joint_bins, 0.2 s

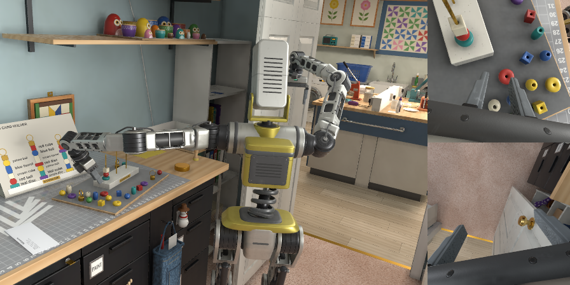R joints 144 20 -127 64 -41 102 -148, 471 -172 394, 0 0 -100, 0 100 0, 110. L joints 89 123 -101 58 -55 94 -117, 73 670 80, 34 -39 -86, -76 -65 0, 33. Torso joints 423. Base. Camera -1425 215 719, 96 -1 -29, 1 -100 7

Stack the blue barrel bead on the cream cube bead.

129 128 127 129 129 127 128 255 132 123 116 110 117 145 76 77 129 128 128 128
